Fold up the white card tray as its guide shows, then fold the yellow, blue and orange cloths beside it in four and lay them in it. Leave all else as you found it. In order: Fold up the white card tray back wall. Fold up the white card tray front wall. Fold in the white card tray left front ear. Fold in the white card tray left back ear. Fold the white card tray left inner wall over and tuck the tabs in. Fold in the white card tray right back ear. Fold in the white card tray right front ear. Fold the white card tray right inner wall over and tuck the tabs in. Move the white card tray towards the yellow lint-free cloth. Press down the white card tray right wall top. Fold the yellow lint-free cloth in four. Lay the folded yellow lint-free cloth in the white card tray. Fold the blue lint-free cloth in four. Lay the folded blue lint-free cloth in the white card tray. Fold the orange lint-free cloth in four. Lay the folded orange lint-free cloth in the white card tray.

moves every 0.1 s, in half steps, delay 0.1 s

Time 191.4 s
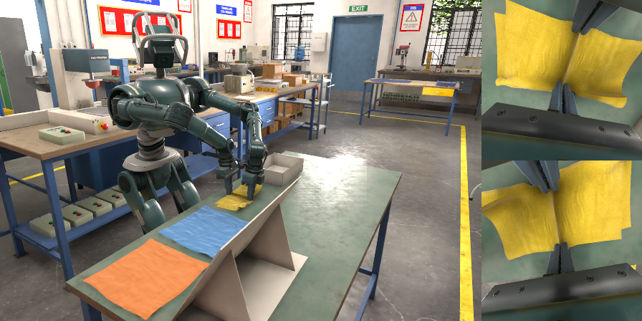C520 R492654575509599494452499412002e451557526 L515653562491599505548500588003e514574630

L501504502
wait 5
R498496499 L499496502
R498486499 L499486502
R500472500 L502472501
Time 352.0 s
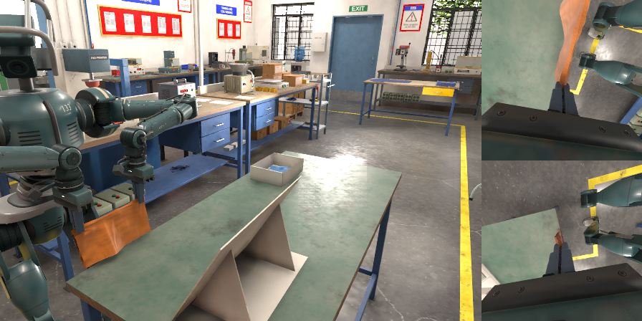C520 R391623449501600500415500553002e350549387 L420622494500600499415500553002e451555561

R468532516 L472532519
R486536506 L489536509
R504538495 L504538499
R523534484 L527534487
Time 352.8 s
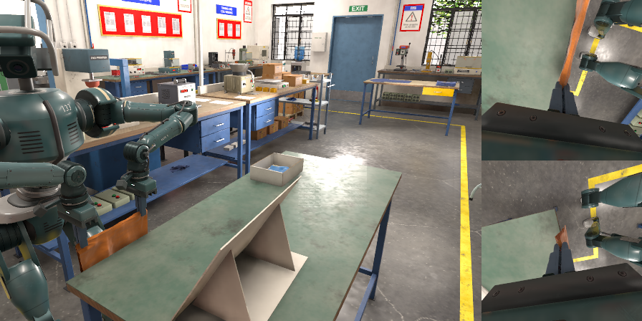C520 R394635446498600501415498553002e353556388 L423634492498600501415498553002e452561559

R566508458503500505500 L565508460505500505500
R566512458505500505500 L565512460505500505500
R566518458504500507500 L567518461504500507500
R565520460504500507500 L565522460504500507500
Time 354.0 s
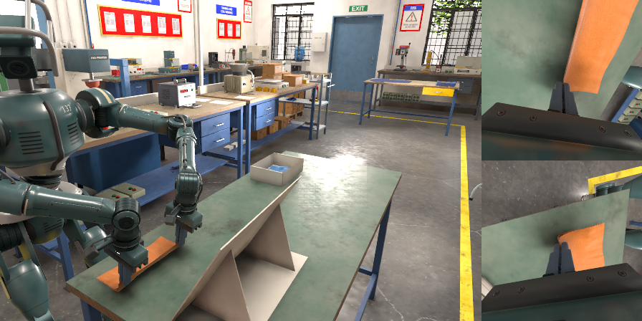C520 R429648425483598511417480553002e368569402 L458648471483598510417480552002e450570535

R513516491 L512516493
R507510496 L507510496500500500500
L502502499
hold
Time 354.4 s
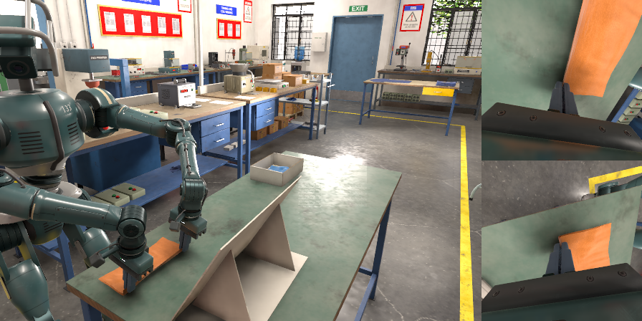C520 R431651424482598511418479553002e371572405 L460651469482598511417479552002e448573531

hold
L500500500
R500500500500500500512 L500500500500500500512
R501500498
R501498498500500500514 L502500499500500500513
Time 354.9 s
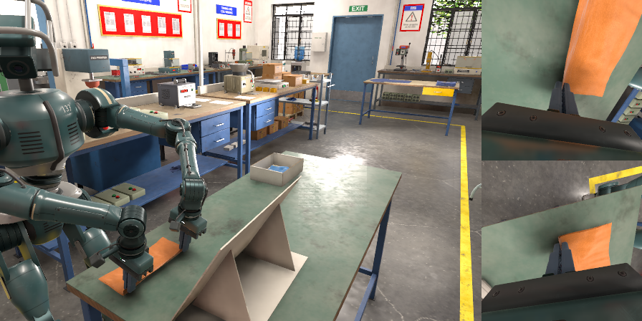C520 R431651424483598511418479553006e371572405 L460650469482598511417479552007e448573531

R502498499 L503500497
R504498499 L503498497
R507494498 L505492495
R510486494500498500505 L510486494500500500506
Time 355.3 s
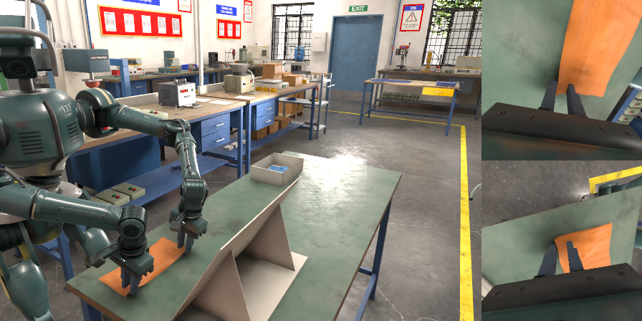C520 R432651423483598511418479553020e371572406 L461650469482598511417479552020e448573530

R510476493 L512478493
R510470494499498496504 L510470493499502498503
R507468496500486494500 L508468494496516499500
R502470499500470492504 L505470497493530502504
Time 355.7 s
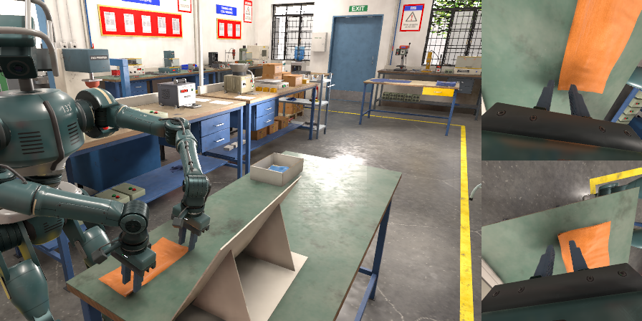C520 R434647422484598510417480552029e372570406 L463646467483598510417480553029e448571529

R497470503501462490500 L505470497493536504500
R492472506501462490504 L505472497493538504504
R485478508502462492500 L503478497493538502500e502484494
R482484513502462492503 L503484497495538503504
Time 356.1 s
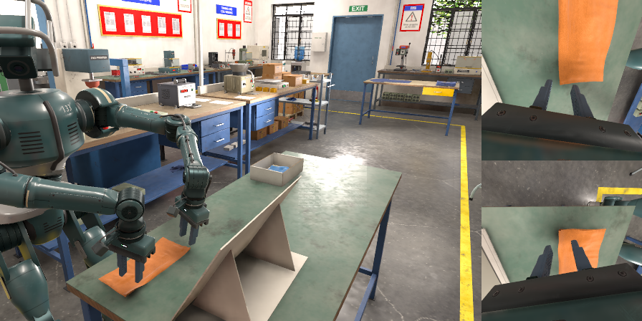C520 R433640422488599507405486530037e369565402 L464639467483598510434482572037e449568530

R476492520500462492500 L500492494495538505500
R471500523500462494504 L500498494493536504503
R468500524500462494500 L498500493493536504500
R467500528498464493504 L498500493493538504504
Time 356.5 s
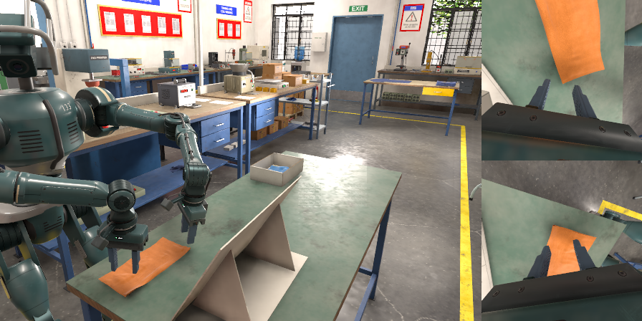C520 R429638426492600505400492501044e365563398 L464637466484598510457484589044e449567529

R468500531498464493500 L496502491495538505500
R470502531500462494504 L494502490493538502504
R472502534500462494500 L493502490493538502500
R474502532498462493503 L491500489493536504503
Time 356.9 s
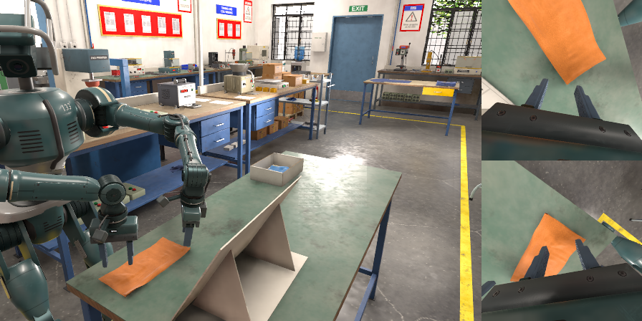C520 R422638433496600502404497474052e362561395 L464637464484598510484487598052e448568527

R481502532495462495500 L489502487495536505500
R485502531495462495504 L488502484495538505504e495496482
R494502529497462495500e509490507 L487502482493538504500
R503502528497462495504 L485500481493536502504
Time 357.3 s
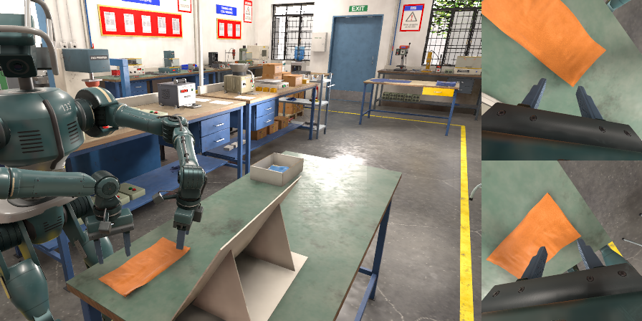C520 R418639440501600499415500448059e362560395 L461638461483598510512491599059e447568525

R511502528495462495500 L481502480493536502500
R515502527495462496503 L479502477493538504504
R517502528495462496500 L478502475493538504500
R518502532495466496503 L475502472495534505500
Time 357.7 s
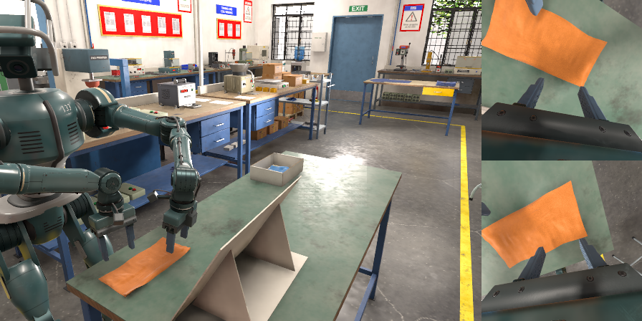C520 R419639445505600497433501426066e365559398 L457638457484598510539497592067e446569522

R519504535497478497500 L473504470497520503500
R523504538 L472504467
R524504540 L470504467
R524502540 L470504467500500500503e484496468
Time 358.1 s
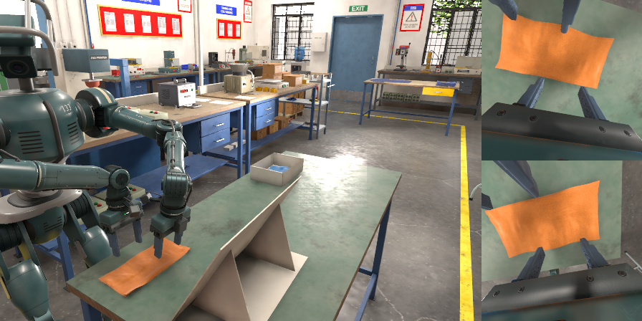C520 R424640453507600495447500415069e371560403 L452639450483598510553500584067e443570516

R516502525 L479502477e489492480
Le496498493
R500500500
hold
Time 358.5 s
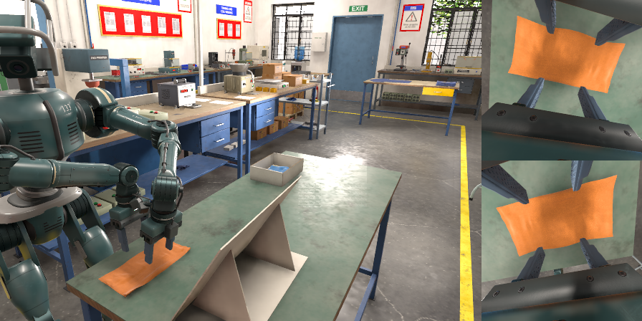C520 R427640458507600495447500415069e375561408 L447639446483598510554500584067e441570511

hold
hold
R497524503 L499524502
R496548507 L497548503
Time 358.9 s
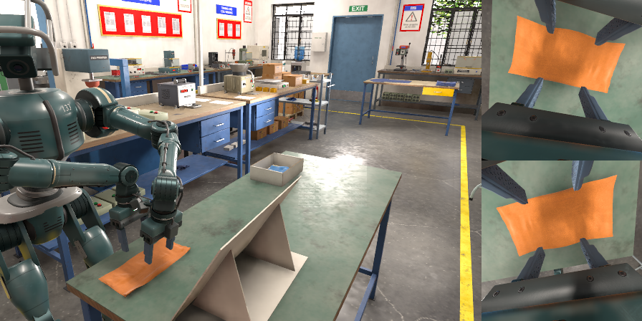C520 R427640458507600496447500415069e375561408 L448639446483598510553500584070e441570512

R496554505 L497554503
R499542502 L500544500
R500532500 L498532499
R500524500 L498522499
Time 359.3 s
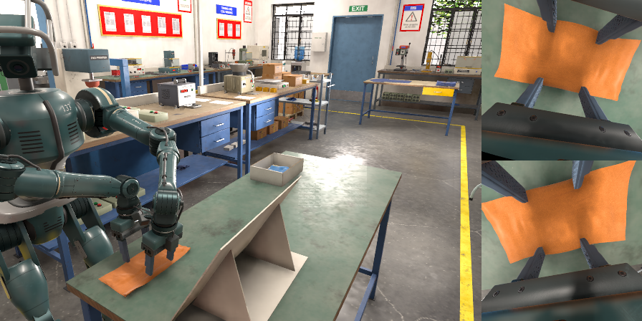C520 R426651459507600496447500415069e375567410 L447650446483598510554500584070e439576511

R500518500 L500514500
R500512500 L502510501
L500506500
R500506500
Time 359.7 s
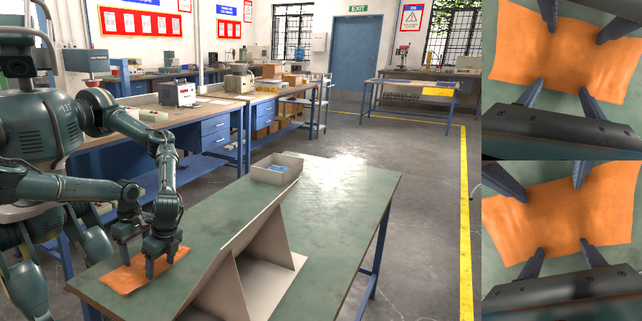C520 R426653459507600495447500415069e375569411 L447652446483598510553500584070e438578510

R500506500500500500494 L500504500500500500493
L500506500
R500508500500500500490
hold
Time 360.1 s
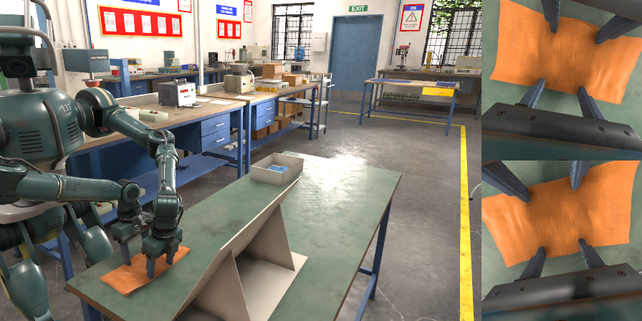C520 R426653459507600495447500415059e376569411 L447652446484598510553500585064e438578510

R500508500502500501509
hold
R499508498
hold
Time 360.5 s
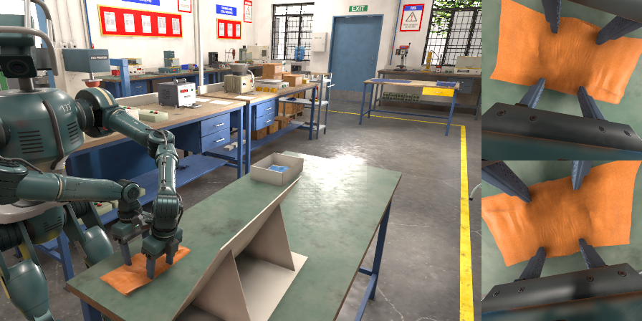C520 R427653460507600496447500415064e376569411 L447652446484598510553500585064e438578510

R499508498500500500493 L500506500500500500495
R499508498
hold
hold
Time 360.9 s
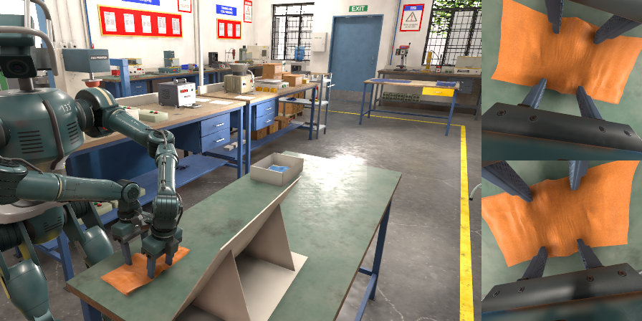C520 R427653459507600495447500415058e376569411 L447652446484598510553500585059e438578510

R498508499500500500496 L500506500499500502495
hold
hold
hold
R498508499502500501494 L498506499500500500495
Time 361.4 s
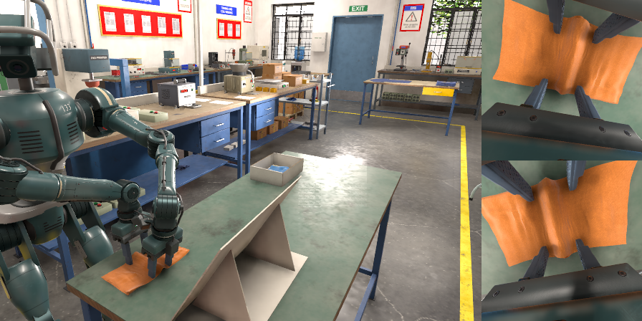C520 R427653459508600495447500415054e376569411 L447652446484598510553500585054e438578510

hold
hold
R500508500
R500508500500500500496 L499506502499500502495
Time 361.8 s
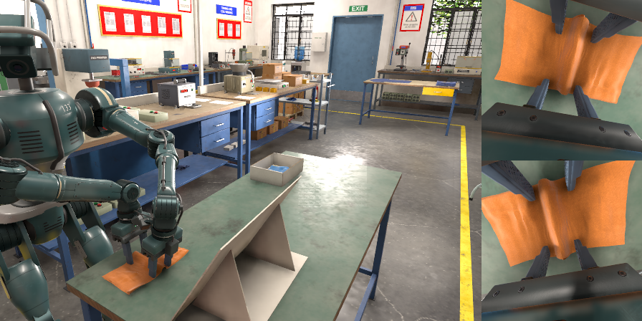C520 R426653459508600495447500415048e376569411 L447652446484598510553500585049e438578510

hold
hold
hold
R498508499500502500494 L498506499500500500495
hold
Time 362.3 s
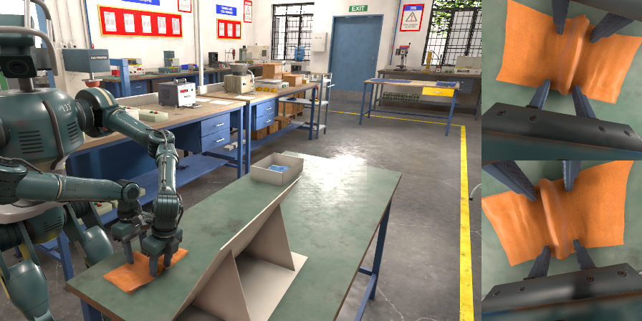C520 R427653459508600495447500415044e376569411 L447652446484598510553500585044e438578510

R500508500502500501500
hold
R498508499500500500495 L500506500499500502494
R498508499500500500500
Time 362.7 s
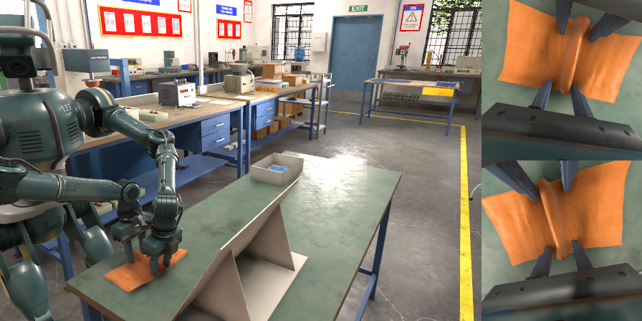C520 R427653459508600496447500415039e376569411 L447652446485598510553500585039e438578510

R500508500
hold
R500508500500500500494 L500506500500500500496
hold
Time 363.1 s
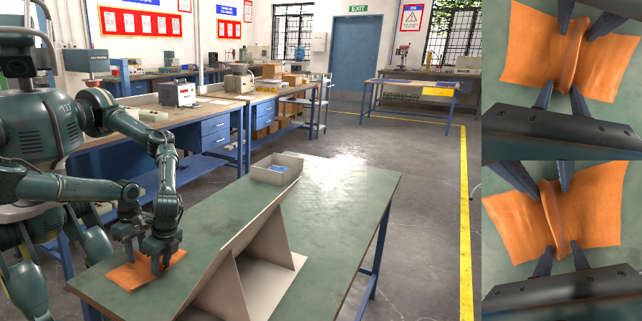C520 R427653459508600495447500415030e376569411 L447652446484598510553500585030e438578510

hold
hold
R498508499502500501495 L498506499499500502494
hold
hold
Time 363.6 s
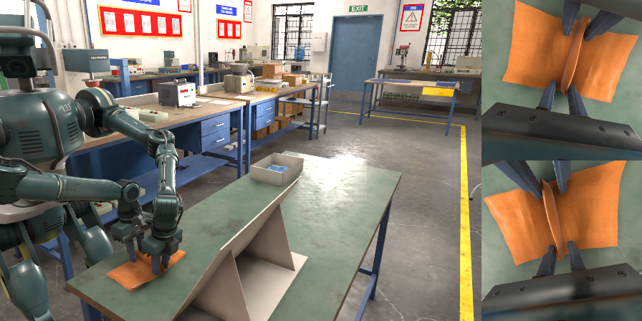C520 R427653459508600495447500415023e376569411 L447652446484598510553500585023e438578510

L499506502
R498508499500500500495 L499506502500500500495
hold
hold
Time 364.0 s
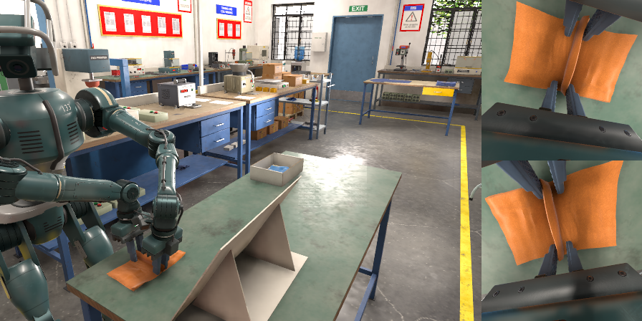C520 R427653459508600495447500415019e375569411 L447652446484598510553500585019e438578510

hold
R500508500499500502495 L498506499501500502495
hold
hold
hold
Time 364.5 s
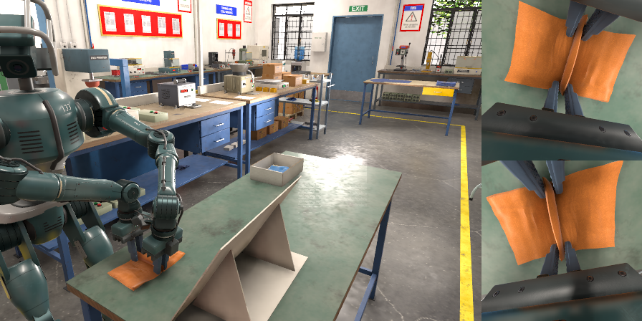C520 R427653459507600495447500415014e376569411 L447652446484598510553500585014e438578510

R498508499502500501495 L500506500500500500496
hold
R499508498500500500500
R501508498500500500497 L498506499499502502497
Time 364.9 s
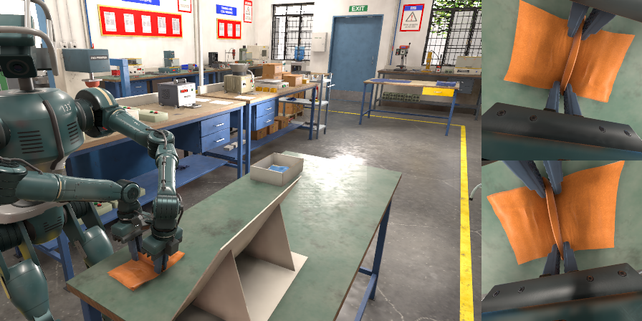C520 R427653459507600496447500415009e375569411 L447652446484598510553500585010e438578510

L498506499499502502497
R500508500500500500503 L499506502500500500500
hold
R500508500500500500497 L499506502500500500497
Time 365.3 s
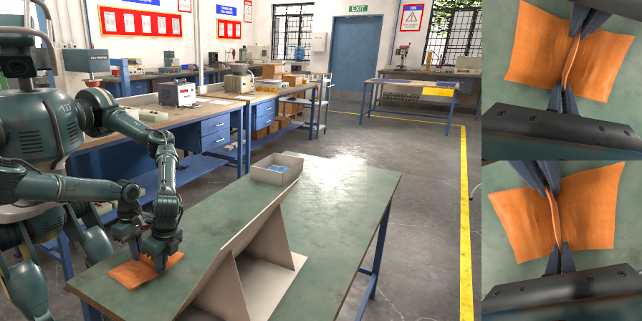C520 R427653459508600496447500415004e375569411 L447652446484598510554500584005e438578510

hold
hold
hold
hold
R498508499500500500504 L499506502501500502504
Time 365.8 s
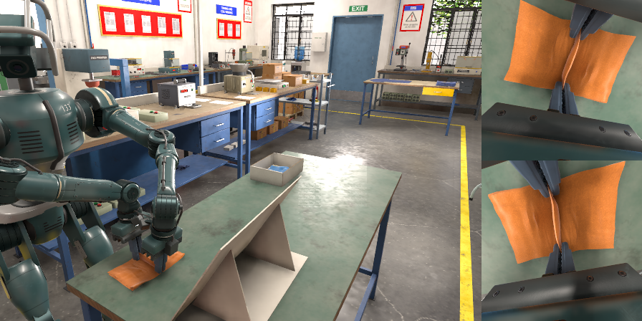C520 R427653459508600496447500415003e376569411 L447652446485598510554500584003e438578510

hold
L499504502
R498506499
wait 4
R498500499 L499498502500498500500
R498492499 L499490502
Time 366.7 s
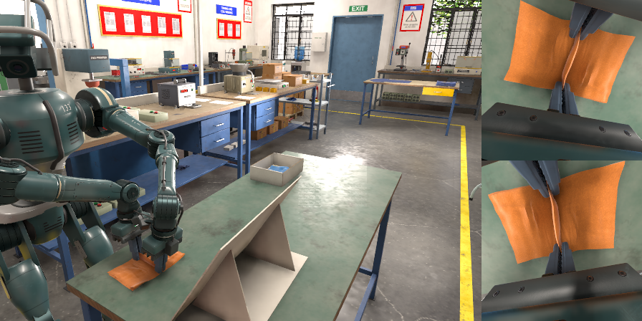C520 R427653459508600496447501415004e375569410 L447652446484598510554500584003e438578510

R501478498 L500478500
R500468500 L500468500
R500460500 L500460500e510472507
R500452500 L500454500e510468507
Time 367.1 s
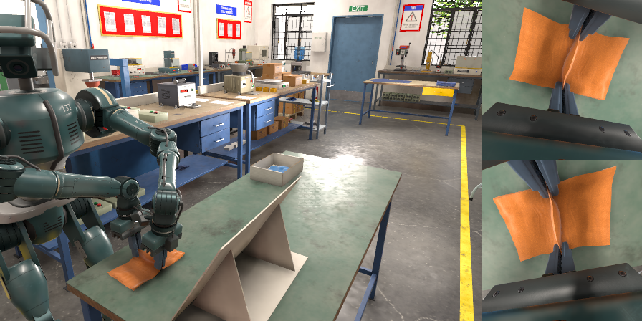C520 R426649459508600496447501415003e375567410 L447648446484598510553500585003e439576511

R501446498 L501446498
R499446498 L501444498
R501448496 L503446497
R502450494 L504450495
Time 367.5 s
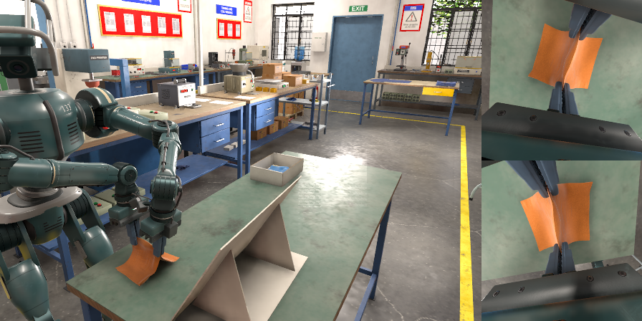C520 R426639459508600496447501415003e374561408 L447637446484598510553500585003e441569513

R502456492 L502456492
R502462492 L503462490500502500500
R502470492 L503472490
R504480493 L502480492
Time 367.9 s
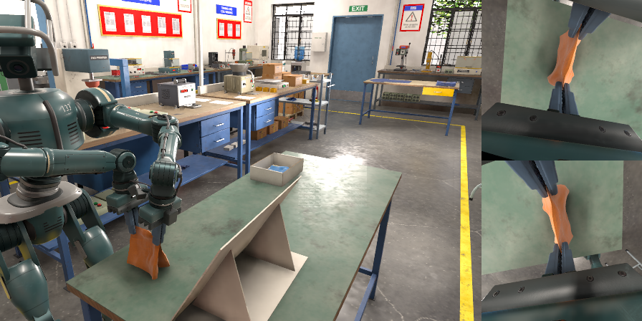C520 R427629457508600496447501415003e373555406 L448628444484598510553500585003e442565512

R504490495 L504490495
L501496496
R501500498 L501500498
hold
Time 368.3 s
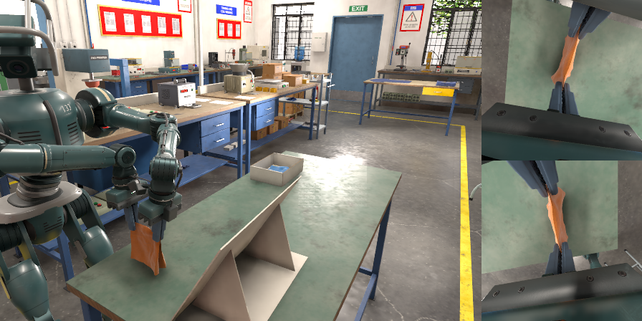C520 R428626456508600496447501415003e372554406 L448625443484598510554500584003e441564510

hold
hold
hold
hold
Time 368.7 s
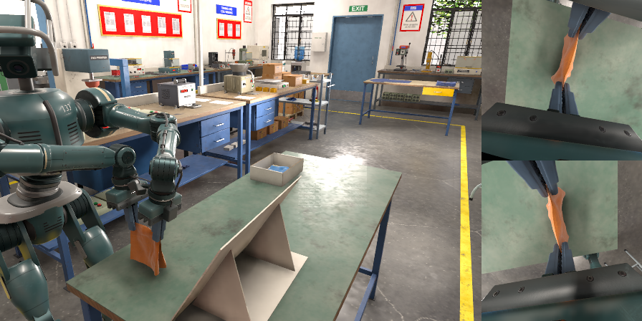C520 R428626456508600496447501415003e372554406 L448625443484598510554500584003e441564510

hold
hold
hold
hold
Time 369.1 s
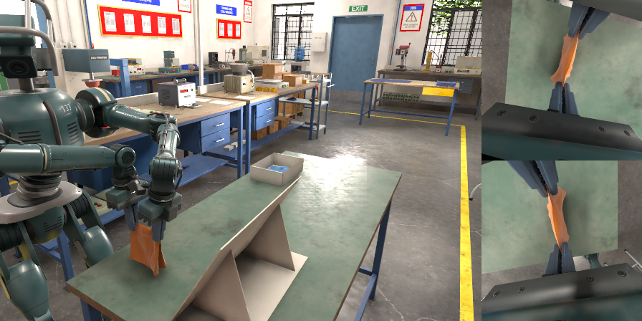C520 R428626456508600496447501415003e372554406 L448625443484598510554500584003e441564510

hold
hold
hold
hold
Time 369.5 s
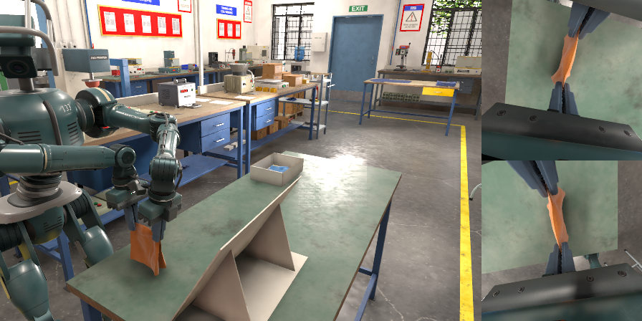C520 R428626456508600496447501415003e372554406 L448625443484598510554500584003e441564510

hold
hold
hold
hold
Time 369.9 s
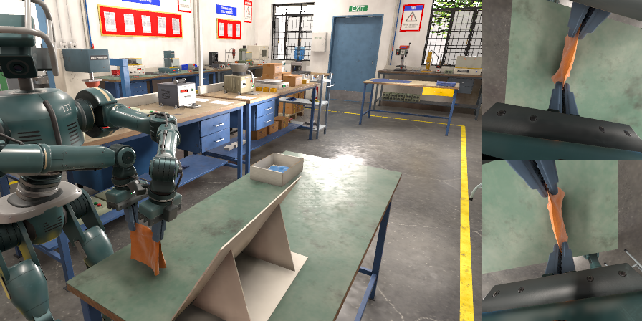C520 R428626456508600496447501415003e372554406 L448625443484598510554500584003e441564510

hold
hold
B500501500
B500503500
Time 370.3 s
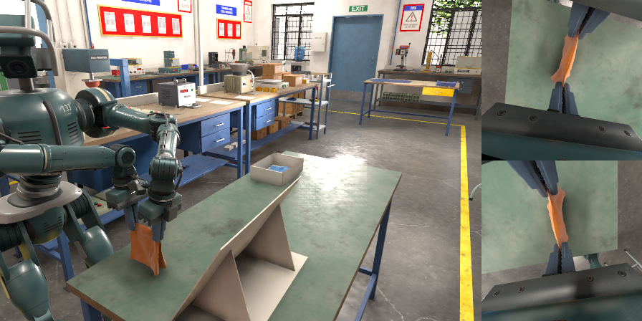C520 R428626456508600496447501415003e372554406 L448625443484598510554500584003e441564510

B500505500
B500506500
B500508500
B500510500
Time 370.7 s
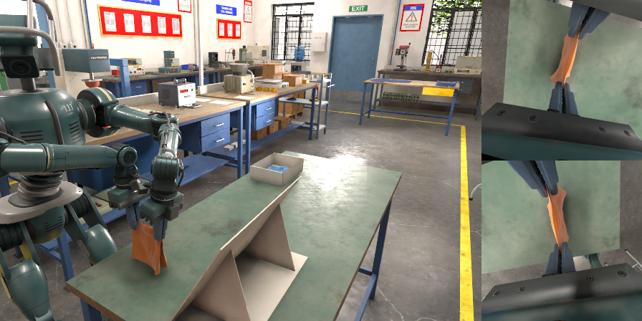C520 R429626458508600496447501415003e373554407 L449625445484598510554500584003e442564512

B500512500
B499514500
B499515500
L500500500 B500517501
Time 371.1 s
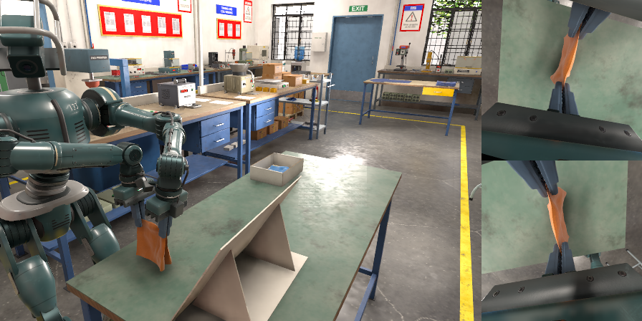C520 R431626462508600496447501415003e376554411 L452625449484598510554500584003e444564516

B500519501
B500520500
B499522500
B499523500
